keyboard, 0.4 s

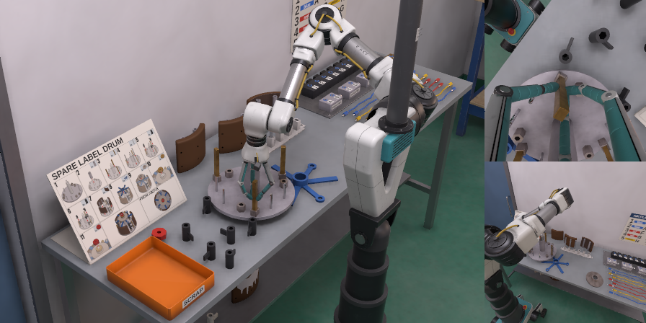R 42 1353 1809, -4 100 1, -89 -3 45, 4, tips 0 -18 198, 2 2 200, -5 2 199. Base. Camera 1463, 0 56 83, 100 -1 0

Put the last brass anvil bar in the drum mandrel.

> r1 s1 x1 thumb 0 -19 6 index 26 15 14 middle -24 12 12
